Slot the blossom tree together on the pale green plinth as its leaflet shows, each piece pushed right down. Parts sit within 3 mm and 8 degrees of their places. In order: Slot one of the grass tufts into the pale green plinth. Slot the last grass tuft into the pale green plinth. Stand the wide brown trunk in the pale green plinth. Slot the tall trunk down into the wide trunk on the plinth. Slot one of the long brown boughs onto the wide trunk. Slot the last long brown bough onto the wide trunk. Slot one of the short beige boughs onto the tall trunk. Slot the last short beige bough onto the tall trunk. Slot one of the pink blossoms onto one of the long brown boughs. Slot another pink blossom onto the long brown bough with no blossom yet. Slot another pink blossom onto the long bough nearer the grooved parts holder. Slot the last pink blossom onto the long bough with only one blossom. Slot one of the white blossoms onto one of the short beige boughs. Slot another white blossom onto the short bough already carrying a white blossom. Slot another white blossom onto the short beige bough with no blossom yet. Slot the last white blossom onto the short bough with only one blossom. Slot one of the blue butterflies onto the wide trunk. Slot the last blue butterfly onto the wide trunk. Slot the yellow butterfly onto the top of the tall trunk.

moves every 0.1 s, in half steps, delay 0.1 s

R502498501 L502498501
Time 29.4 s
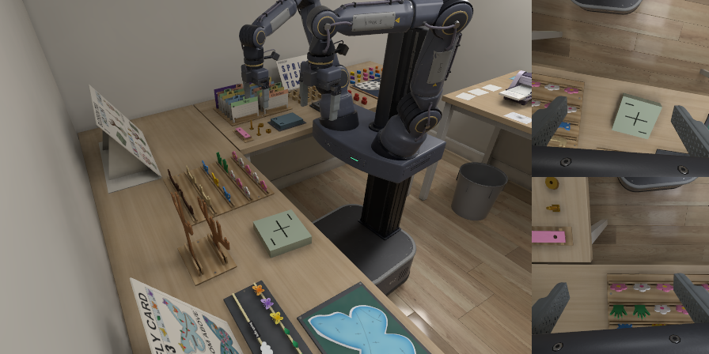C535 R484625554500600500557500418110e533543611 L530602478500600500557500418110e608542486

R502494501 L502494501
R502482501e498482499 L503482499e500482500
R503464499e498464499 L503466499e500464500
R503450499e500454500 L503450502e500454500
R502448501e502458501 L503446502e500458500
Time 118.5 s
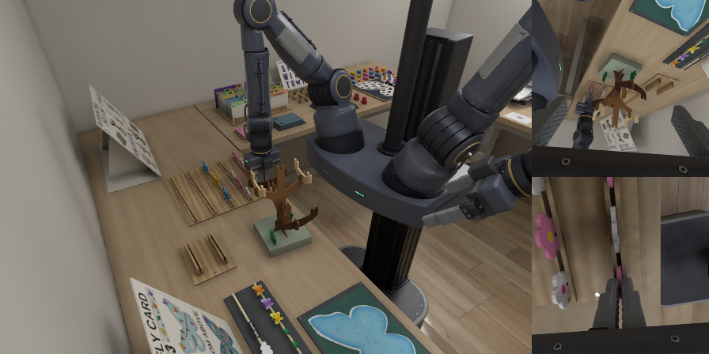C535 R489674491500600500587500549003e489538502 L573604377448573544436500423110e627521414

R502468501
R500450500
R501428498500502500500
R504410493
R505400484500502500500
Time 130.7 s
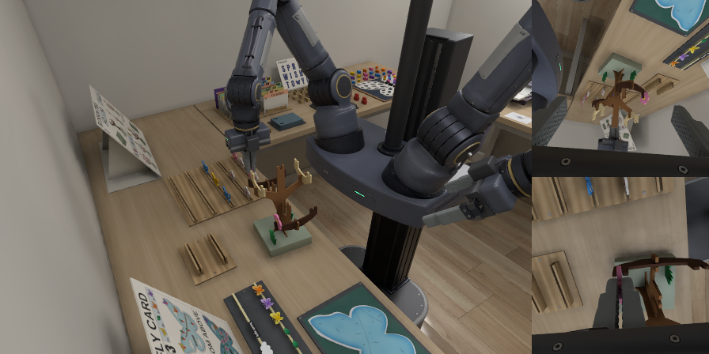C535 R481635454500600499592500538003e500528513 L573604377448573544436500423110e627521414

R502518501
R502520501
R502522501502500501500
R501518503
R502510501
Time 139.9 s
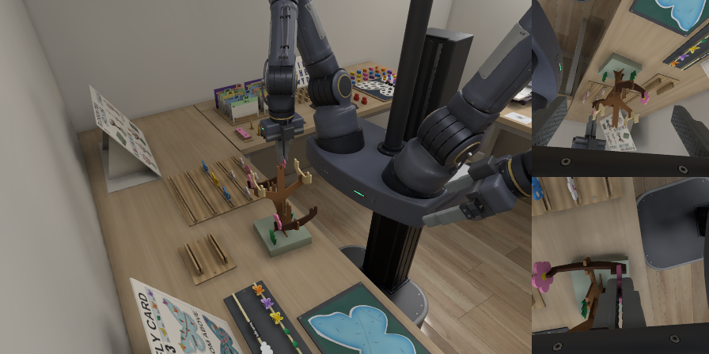C535 R504632463500600500592500539003e511522522 L573604377448573544436500423110e627521414

hold
hold
R498498499502500494500
R495498497505500489500
R496506499504500491500
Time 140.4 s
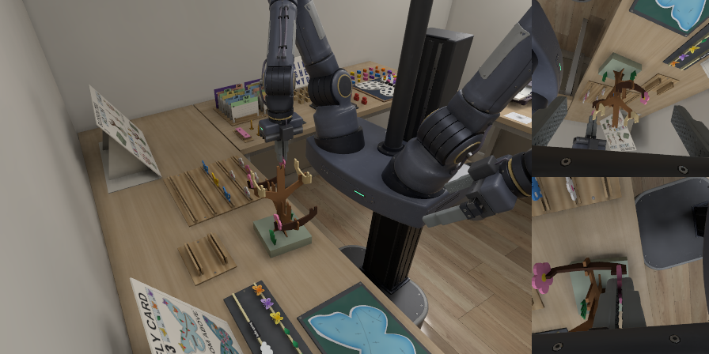C535 R504632463504600502592495539003e509523521 L573604377448573544436500423110e627521414

R499512502
R502516504
R503516502
R503520502499502504500
R503524502497502508500
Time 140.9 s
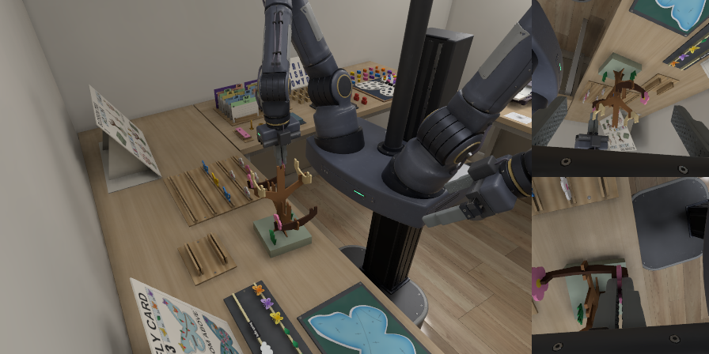C535 R504636463505600503592494538003e507524518 L573604377448573544436500423110e627521414

R505524503496500509500
R505520503496500507500
R505512503497500505500
R501504503499500502500
R501500503
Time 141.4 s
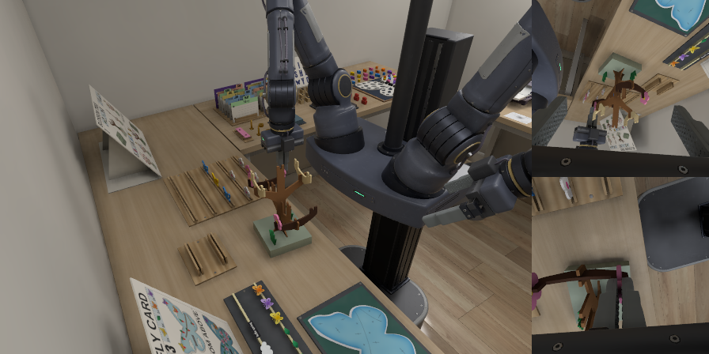C535 R504640463500600500592500538003e506524516 L573604377448573544436500423110e627521414

hold
hold
R502498501500500500515
hold
R501500503
hold
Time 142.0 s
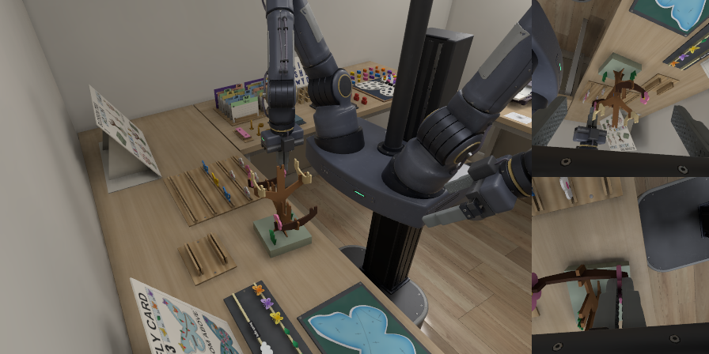C535 R504640463500600500592500538006e506524516 L573604377448573544436500423110e627521414

hold
hold
R502490501
R502476501
R494466513
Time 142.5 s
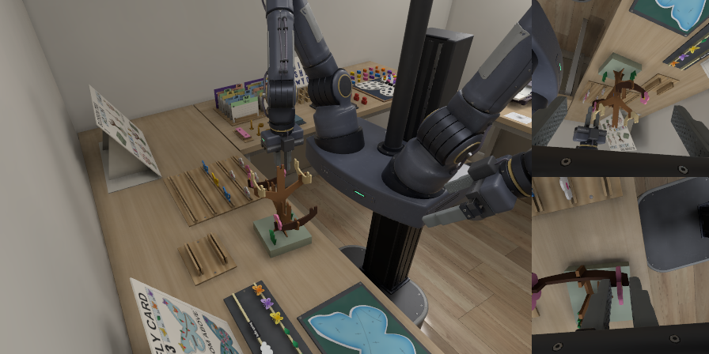C535 R504639463500600500592500538018e508524518 L573604377448573544436500423110e627521414

R484462532500498500500
R471476555
R462502576500496500500
R456524586500494500500
R453536586500494500500
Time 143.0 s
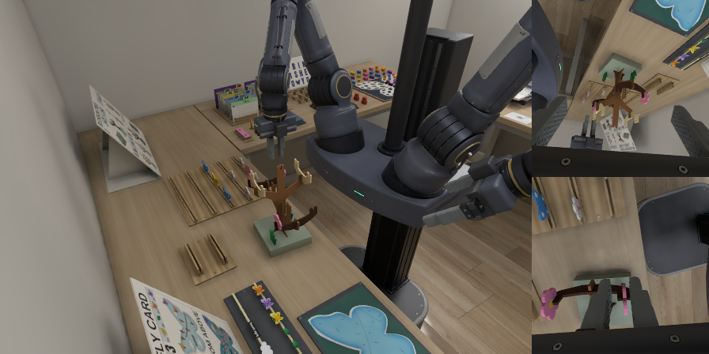C535 R498635476500600500591500541018e514522530 L573604377448573544436500423110e627521414

R455542583500496500500
R457546584499496502500
R458548582499494502500
R458550578502494501500
R458556578502494501500
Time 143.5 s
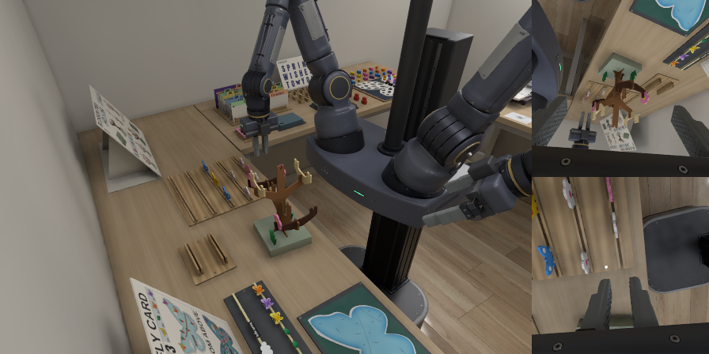C535 R486647497500600499589500545018e510524533 L573604377448573544436500423110e627521414

R459558574
R462560569500496500500
R470560557500496500500
R479554543
R487540523501498503500
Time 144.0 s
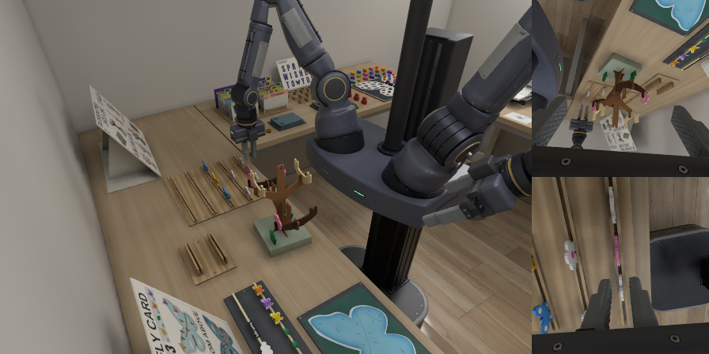C535 R476663514501600499587500549018e497533535 L573604378448573544436500423110e627521414

R495524511
R499510502
R502500501
hold
R502498501
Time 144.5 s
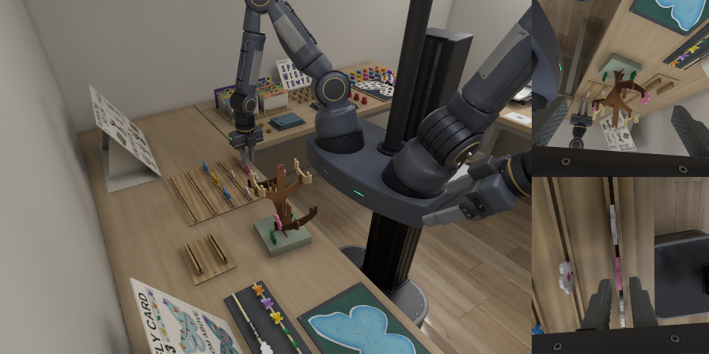C535 R475667516500600500587500549018e494535534 L573604377448573544436500423110e627521414

hold
hold
hold
R501498498
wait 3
R498514503
R497530505
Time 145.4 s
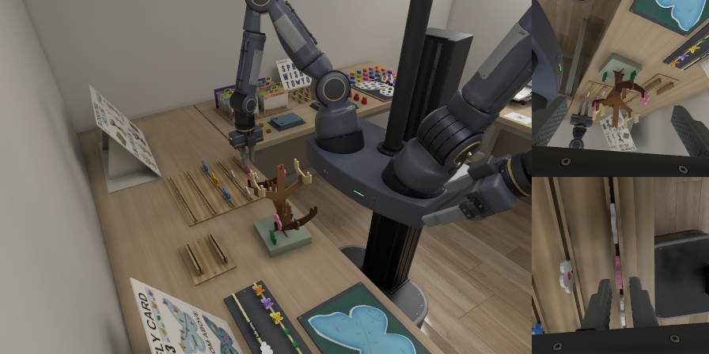C535 R475667516500600500587500549018e493535533 L573604378448573544436500423110e627521414

R498536503
R500528500
R502516501
hold
hold
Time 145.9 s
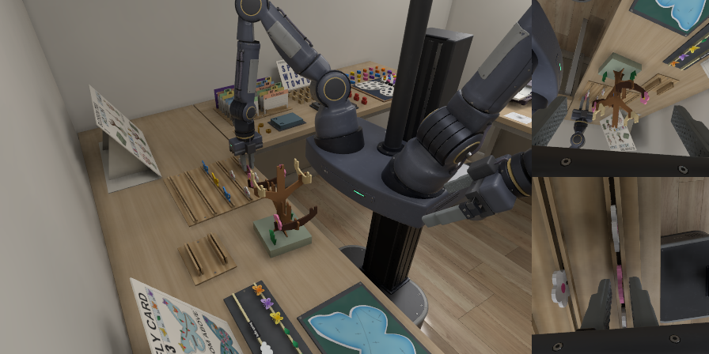C535 R474674517500600500587500549018e487540530 L573604377448573544436500423110e627521414

R502498501500500500482
hold
hold
hold
hold
